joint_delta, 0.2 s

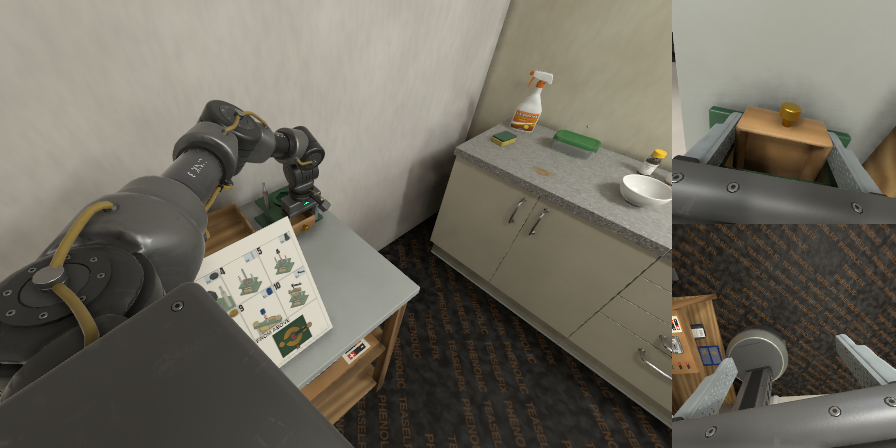R joints 129 42 -127 102 -76 26 143, 516 -367 1165, 0 0 -100, 0 -100 0, 110. L joints 83 48 -123 53 -56 11 5, 551 596 862, 2 12 -99, -99 14 0, 90. Torso joints 821. Base. Head 42 44. Camera 112 55 1521, 53 48 -70, 67 -74 0

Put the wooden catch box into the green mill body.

R500500500500500500499500 L500498500498500501500514 B500500500
